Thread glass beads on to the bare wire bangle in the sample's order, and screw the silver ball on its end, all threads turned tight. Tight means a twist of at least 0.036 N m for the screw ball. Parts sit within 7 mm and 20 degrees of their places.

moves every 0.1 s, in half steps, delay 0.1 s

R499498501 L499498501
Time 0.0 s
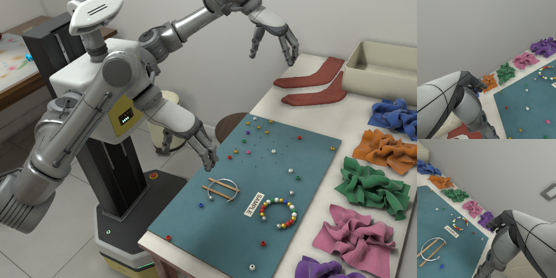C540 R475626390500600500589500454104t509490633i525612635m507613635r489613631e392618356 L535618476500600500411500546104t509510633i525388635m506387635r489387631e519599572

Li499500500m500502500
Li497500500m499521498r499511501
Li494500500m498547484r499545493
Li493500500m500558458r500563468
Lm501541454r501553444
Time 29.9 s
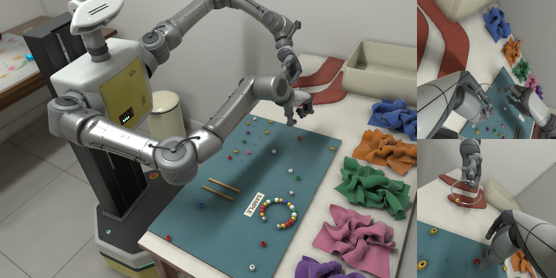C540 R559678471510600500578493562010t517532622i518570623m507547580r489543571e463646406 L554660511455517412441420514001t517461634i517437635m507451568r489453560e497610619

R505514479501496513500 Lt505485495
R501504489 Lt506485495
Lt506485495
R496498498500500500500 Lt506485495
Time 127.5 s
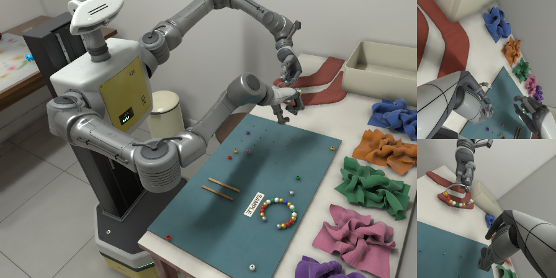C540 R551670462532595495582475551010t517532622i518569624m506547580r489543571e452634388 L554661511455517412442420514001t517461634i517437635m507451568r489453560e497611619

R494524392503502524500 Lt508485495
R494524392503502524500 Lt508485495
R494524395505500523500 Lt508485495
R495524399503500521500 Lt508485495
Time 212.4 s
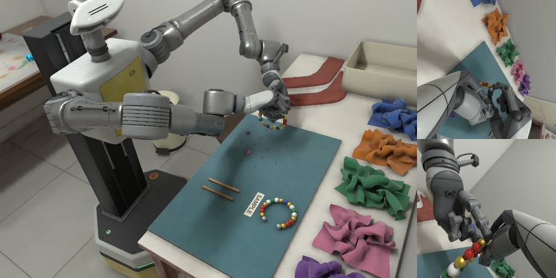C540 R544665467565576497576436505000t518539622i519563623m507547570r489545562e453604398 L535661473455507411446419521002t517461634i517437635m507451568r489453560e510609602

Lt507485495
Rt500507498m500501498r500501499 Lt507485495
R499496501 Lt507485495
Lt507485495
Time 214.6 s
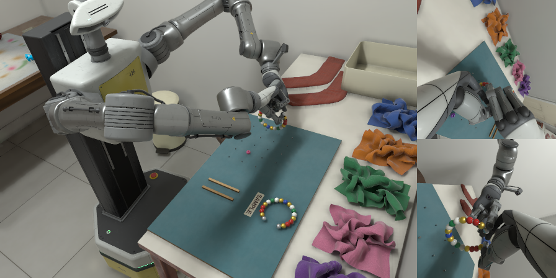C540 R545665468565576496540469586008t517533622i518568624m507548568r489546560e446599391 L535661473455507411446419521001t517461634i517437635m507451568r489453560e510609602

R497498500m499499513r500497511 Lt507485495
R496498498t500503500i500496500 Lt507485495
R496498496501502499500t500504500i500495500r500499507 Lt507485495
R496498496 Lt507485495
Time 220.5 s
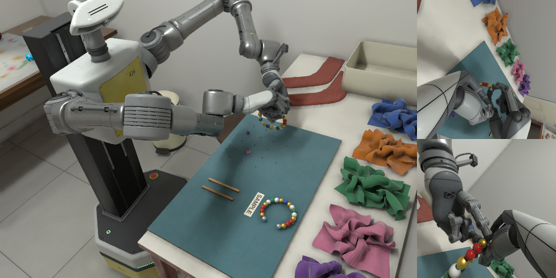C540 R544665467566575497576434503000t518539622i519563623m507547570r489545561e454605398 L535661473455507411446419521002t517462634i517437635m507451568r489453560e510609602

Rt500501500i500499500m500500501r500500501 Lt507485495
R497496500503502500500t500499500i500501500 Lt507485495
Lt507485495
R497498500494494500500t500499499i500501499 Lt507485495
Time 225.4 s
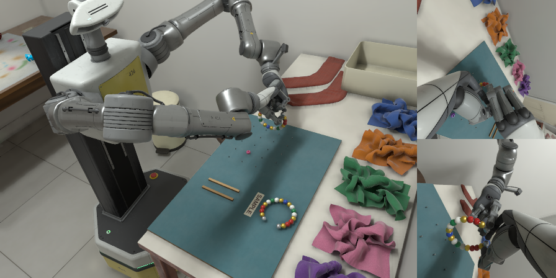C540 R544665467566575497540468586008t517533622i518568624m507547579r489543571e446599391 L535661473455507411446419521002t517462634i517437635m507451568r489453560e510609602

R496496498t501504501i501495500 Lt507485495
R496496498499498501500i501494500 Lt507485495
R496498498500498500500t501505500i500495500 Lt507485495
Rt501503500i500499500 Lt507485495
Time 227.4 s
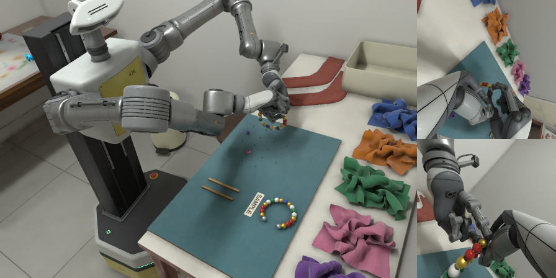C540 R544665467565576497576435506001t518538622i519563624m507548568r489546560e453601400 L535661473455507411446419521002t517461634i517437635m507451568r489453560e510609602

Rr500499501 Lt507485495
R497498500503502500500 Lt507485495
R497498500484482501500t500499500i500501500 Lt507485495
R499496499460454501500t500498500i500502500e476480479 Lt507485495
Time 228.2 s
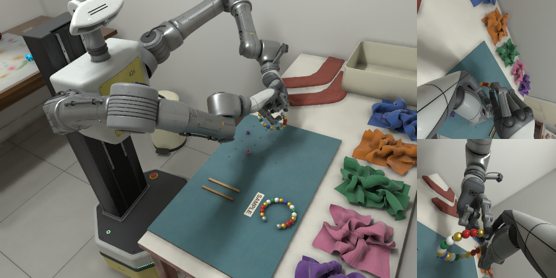C540 R544664468566575497557452567008t517533622i518568624m507547570r489545562e447596394 L535661473455507411445419521002t517461634i517437635m507451568r489453560e510609602

R497500494456450505500m500500507r500499506 Lt507485495
R497498494481476503500m500500507r500499506 Lt507485495
Rm500500505r500499505 Lt507485495
R497496500500498500500 Lt507485495
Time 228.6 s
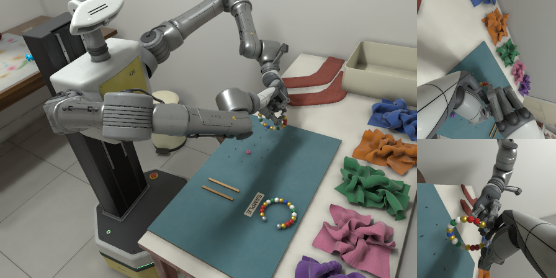C540 R544665467566575497540468586009t517532622i518569624m507546578r489543569e445599391 L535661473455507411446419521002t517461634i517437635m507451568r489453560e510609602

Rm500501502r500500502 Lt507485495
Ri500498499 Lt507485495
R497498500499500499500t501504500i501495499 Lt508485495
R497496500496498498500i501494500 Lt508485495
Rt501505500 Lt508485495
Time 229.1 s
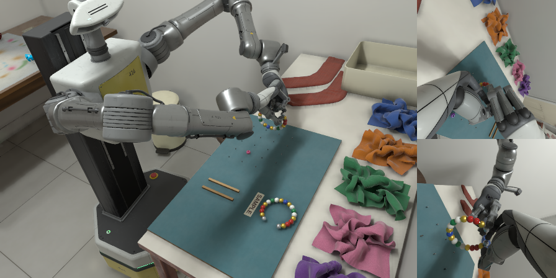C540 R544665467566575497540469586006t517534622i519566624m507547580r489543571e445598391 L535661473455507411446419521002t517461634i517437635m507451568r489453560e510609602

Rt501504500i501495500 Lt508485495
Rt501504500i500499499 Lt508485495
R497498500501502499500t500502499i500497498 Lt508485495
R496498501518520499500t500504498i500494497m500500498r500500498 Lt508485495
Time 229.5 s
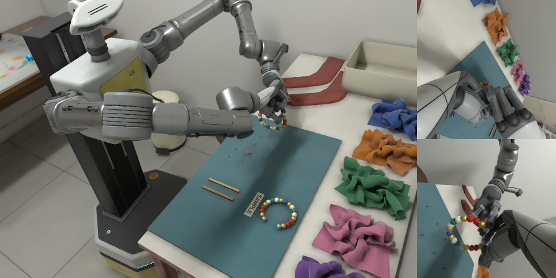C540 R544664467566575496539470587001t518538622i519564624m507547580r489543571e445598391 L535661473455507411446419521002t517461634i517437635m507451568r489453560e510609602

R496498501541546498500t500507497i501491496m500500496r500500497 Lt508485495
R497498500555564496500t500507498r500500497e517486531 Lt508485495
R496498498560570497500t500507498m500500497r500500497 Lt508485495
R496500498560570497500t500507498i501493497m500500497r500500497e531520528 Lt508485495
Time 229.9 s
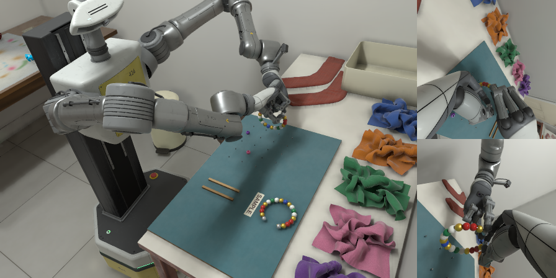C540 R544664467566575497563447557001t518538622i519562623m507547576r489543568e448595396 L535661474455507411445419521002t517462634i517437635m507451568r489453560e510609602

R494502497558570496500t500507498m500500497r500500497 Lt508484495
R494502497541552495500t500507498m500500497r500500497e531530523 Lt508485495
R494502497519524497500t500507498m500500497r500501497 Lt508485495
R496500501504506499500 Lt508485495
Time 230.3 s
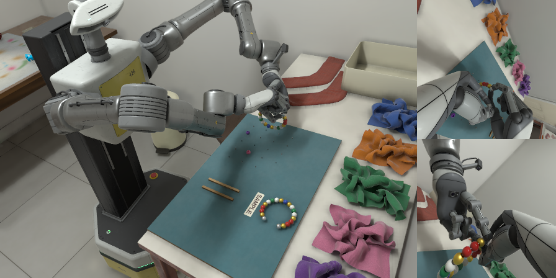C540 R544665467566575497575434507000t518538622i519562624m507547572r489543564e453600400 L535661473455507411446419521002t517462634i517437635m507451568r489453560e510609602

Rt500507498m500500497r500501498 Lt508485495i503516494
Lt508485495
Rt500506498i501493497r500501498 Lt507485495
Rt500503499i501497499r500501500 Lt508485495
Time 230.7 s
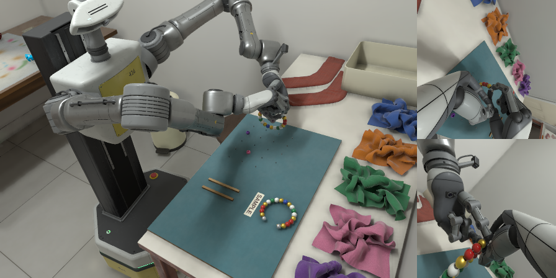C540 R544665467566575496575434506000t518538622i519562624m507547569r489545562e453600400 L535661473455507411446419521002t517462634i518437635m507451568r489453560e510609602

R497498500501502499500t500499500i500500499m500500501r500500501 Lt508485495
Ri500501500 Lt508485495
R497498500503502500500t500499500r500499501 Lt508485495
R497496500484482501500t500499500i500501500m500500501 Lt508485495
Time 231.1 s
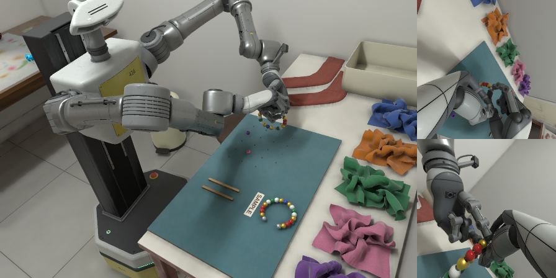C540 R544665467566575496575434505002t517537622i519564624m507547570r489545562e454600400 L535661473455507411446419521002t517461634i518437635m507451568r489453560e510609602

R499496499460454501500t500498500e475476482 Lt508485495
R497496497445436502500t499496500i499504499 Lt508485495
R496498498440432503500t500497500 Lt508485495
R496498498440430503500m500500503r500499502e476494473 Lt508485495
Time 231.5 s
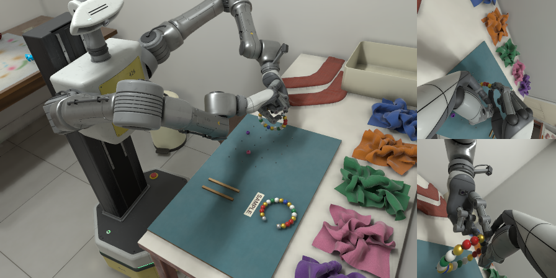C540 R544664467567574496567442546007t517534622i518567624m507547571r489544563e448595396 L535661473455507411446419521002t517461634i518437635m507451568r489453560e510609602

R499498499442430504500m500500506r500499505 Lt508485495
R497500494456450505500m500500507r500499506 Lt508485495
R496498493479478503500m500500506r500500505 Lt508485495
R496496498m500500502r500500504 Lt508485495
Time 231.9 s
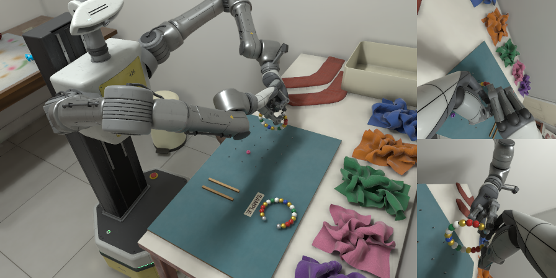C540 R544665467566575496541468585008t517533622i518569623m507547577r489543568e445596392 L535661473455507411446419521002t517461634i518437635m507451568r489453560e510609602

Rm500500502 Lt508485495
Lt508485495
R499498499494496497500t501504500i501496500 Lt508485495
R501494499488494492500 Lt508485495
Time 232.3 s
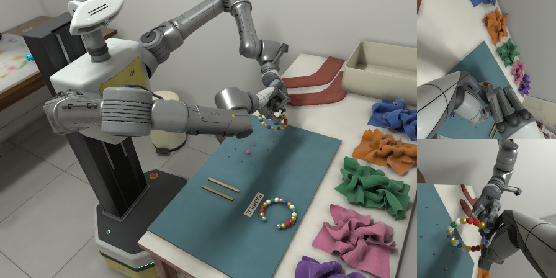C540 R544665467566575496541469586008t517533622i518569623m507547580r489543571e445596392 L535661473455507411446419521002t517461634i518437635m507451568r489453560e510609602

R500494500489494494500t501505500i501495500 Lt508485495
Rt501504500i500495500 Lt508485495
Rt500501500i500495500 Lt508485495
Rt500502499i500498499 Lt508485495
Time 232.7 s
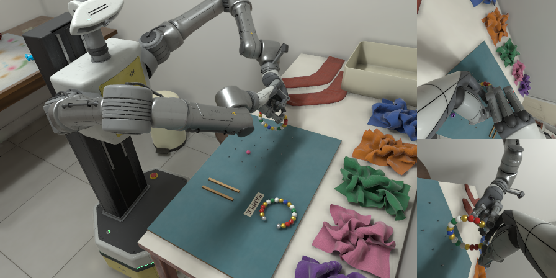C540 R544664467569572494537473589001t518538622i519564624m507547580r489543571e446595393 L535661474455507411446419521001t517461634i518437635m507451568r489453560e510609602

R497498500517518498500t500505498i501496497m500500498r500501498 Lt508485495
R499498501543544496500t500508497i501494496m500500496r500500497 Lt508485495
R496498501558562493500t500508498r500500497 Lt508484495
R496498498561568493500t500508498m500500497r500500497 Lt508484495
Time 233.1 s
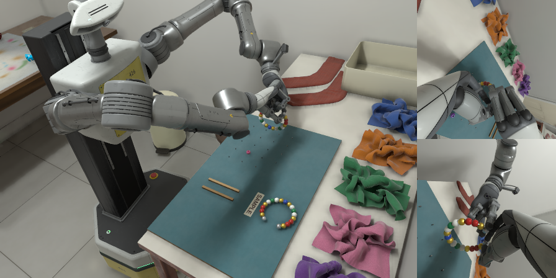C540 R545664467568573495552456573001t518538622i519563623m507547577r489544569e447593397 L535661473455507411445419521001t517461634i518437635m507451568r489453560e510609602

R496502496563568495500t500507498m500500497r500500497e533530521 Lt508484495
R496502496561568493500t500507497i501493497m500500497r500500497 Lt508484495
R496502498543550494500t500507497m500500497r500500497 Lt508485495
R496502498519524497500t500507498m500500497r500501497e518520514 Lt508485495
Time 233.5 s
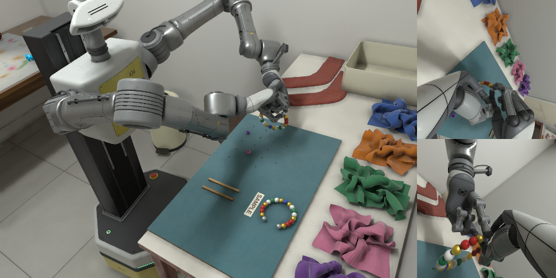C540 R544664467569573494572433517000t518539622i519563623m507547573r489544565e453600400 L535661473455507411445419521001t517461634i518437635m507451568r489453560e510609602

R496500498504506499500 Lt508485495
Rt500507498m500500497r500501497 Lt508485495
Lt508484495
Lt508485495
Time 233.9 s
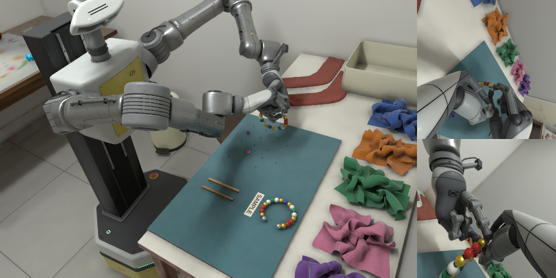C540 R544664467569572493573432510000t518539622i519563623m507547570r489545562e454600401 L535661473455507411446419521001t517461634i518437635m507451568r489453560e510609602

Rt500507498m500501499r500502499 Lt508485495
R500498500t500507498 Lt508485495
Rt500507498m500501499 Lt508485495
Rt500507498 Lt508485495
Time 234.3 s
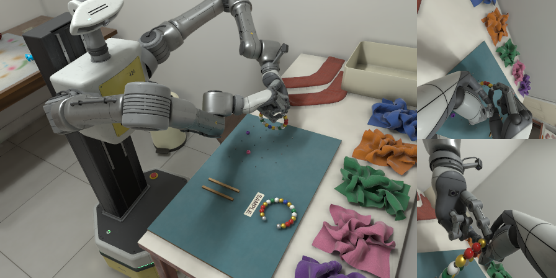C540 R544664467569572493573432511000t518539622i519563623m507548568r489547560e454600401 L535661473455507411446419521001t517461634i518437635m507451568r489453560e510609602

Rt500507498 Lt508485495
Rt500507498 Lt508485495
Rt500505498i501495498 Lt508485495
R497498500501502499500t500501500i500499500 Lt508485495
Rt500499500i500501500 Lt508485495
R497500500503502500500 Lt508485495
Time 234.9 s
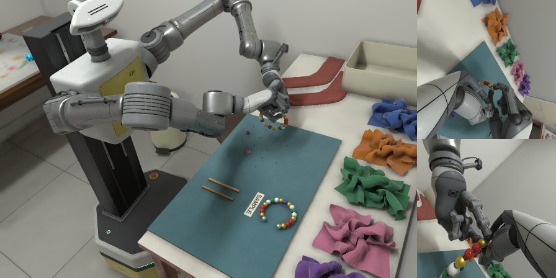C540 R544664467569572493572432510001t518538622i519564624m507548568r489547560e454600401 L535661473455507411446419521001t517461634i518437635m507451568r489453560e510609602

R499498499496494501500t500499500i500501500 Lt508485495
R500498500474472502500t500499500i500501500e485480489 Lt508485495
R500496500452450503500t499496500i499504500 Lt508485495
R500494500442438504500e470466482 Lt508485495
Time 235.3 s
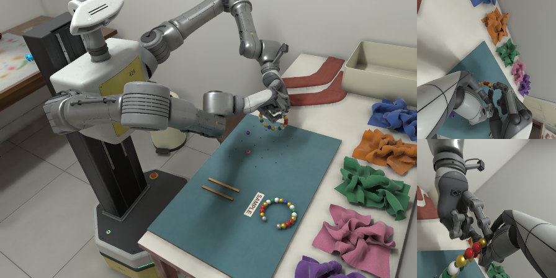C540 R545664467569572493571435526004t517536622i519565623m507548568r489547560e451596400 L535661473455507411446419521001t517461634i518437635m507451568r489453560e510609602

R499494501440436506500i500502500 Lt508484495
R497496500442436507500 Lt508484495
R497498497449444506500t500501500 Lt508484495
R497498494469466504500t500501500 Lt508484494
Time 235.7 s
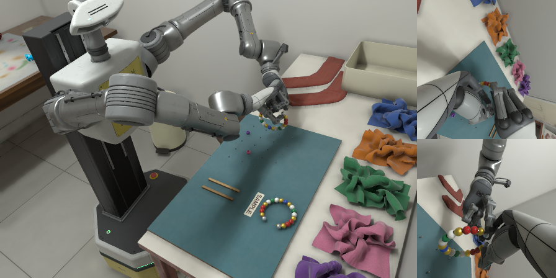C540 R545664468569572493549460577009t517533622i518568624m507548568r489547560e446593395 L535661474455507411445419521001t517461634i518437635m507451568r489453560e510609602

Rt500501500m500499505r500498504 Lt508484494
Rt500499500m500498507r500497507 Lt508484494
Ri500501500m500498508r500497507 Lt508485495
Rm499500507r500499506 Lt508485495
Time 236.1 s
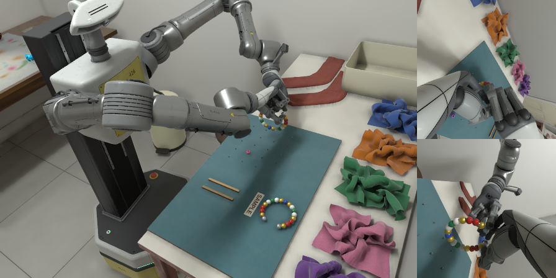C540 R545664467569572493542468585007t517534622i518568624m507546573r489544565e446594394 L535661473455507411446419521001t517461634i518437635m507451568r489453560e510609602

Rr500500504 Lt508485495
Rm500501503r500500503 Lt508485495
Lt508485495
Lt508485495
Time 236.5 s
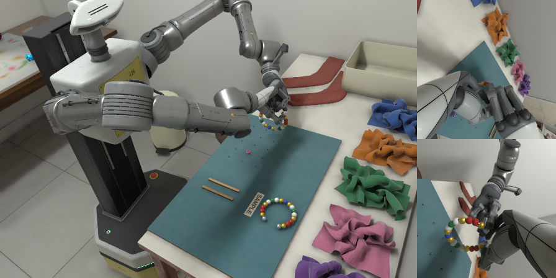C540 R545664467569572494542468585009t517533622i518569624m507547580r489543571e446594394 L535661473455507411446419521001t517461634i518437635m507451568r489453560e510609602

Lt508485495
Lt508485495
Lt508485495
R496496498t501504500i500496500 Lt508485495
R493496498499498499500i500495500 Lt508485495
R493498498t501504500i500495500 Lt508485495
Rt501504500i501495500 Lt508485495
Rt501504500i501495500 Lt508485495
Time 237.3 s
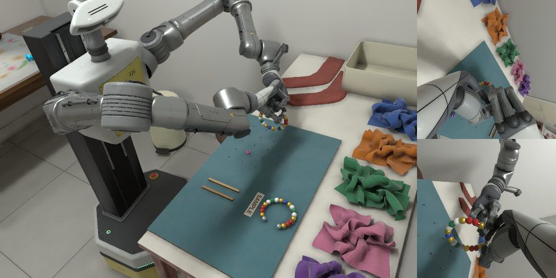C540 R544664467569572494541468585003t517537622i518565624m507547580r489543571e446594394 L535661473455507411446419521001t517461634i518437635m507451568r489453560e510609602

Rt500501500i500499499 Lt508485495
R497498500517518498500t500503498i500496497m500500499r500500499e505490514 Lt508485495
R497498500543544496500t501506497i501494496m500500496r500500497 Lt508485495
R496498501557560494500t500507498i501493497 Lt508485495
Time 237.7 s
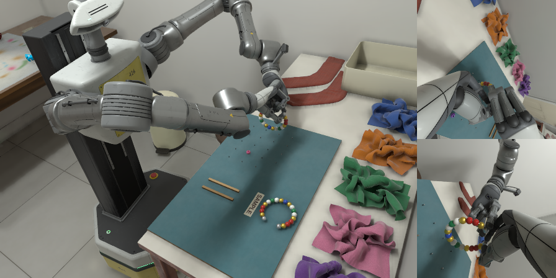C540 R544664467569572494548461579001t518538622i519563623m507547579r489543570e446592396 L535661473455507411446419521001t517461634i518437635m507451568r489453560e510609602

R496498498560564494500t500507498m500500497r500500497 Lt508484495i501516494
R496502496560566494500t500507498m500500497r500500497e536532524 Lt508484495
R496502496560566494500t500507498m500500497r500500497 Lt509484494
R496500498543548494500t500507498m500500497r500500497 Lt508484494
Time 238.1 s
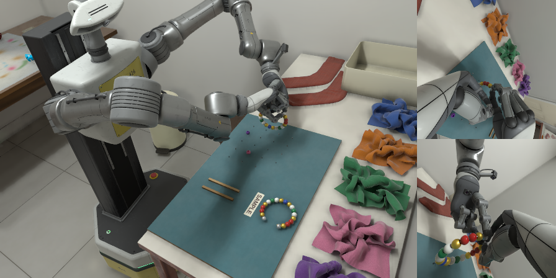C540 R544664467569573494571435527000t518538622i519562623m507547574r489543566e452598400 L535661473455507411445419521001t517461634i517437635m507451568r489453560e510609602

R496500498519524497500t500507498m500500497r500501497 Lt508484494
Rt500504499i500496499m500500497r500501497 Lt508484494
Lt508485495
Rt500504499m500501500r500501500 Lt508485495
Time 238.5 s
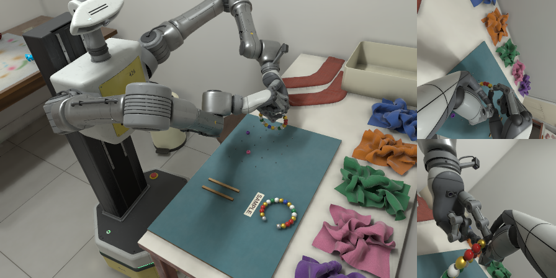C540 R544664467569572493572431506000t518538622i519563624m507547570r489544562e454600401 L535661473455507411445419521001t517461634i517437635m507451568r489453560e510609602

Rt500502499i500498499m500500501r500500501 Lt508485495
R499498499501502499500t500500499i500500499 Lt508485495
Rt500499500i500501500 Lt508485495
R497498500503502500500i500501500 Lt508485495
